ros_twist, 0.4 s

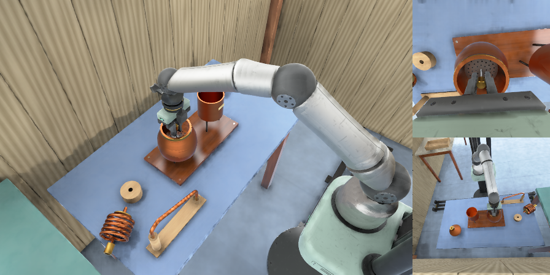R 660 144 897, 0 0 -100, 0 -100 0, 17. Camera 178 600 1672, 38 -50 -78, -79 -61 1

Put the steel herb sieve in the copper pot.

twist: {linear: {x: 0.000, y: 0.000, z: -0.003}, angular: {x: 0.00, y: 0.00, z: 0.00}}
gripper: {position: 0.052}
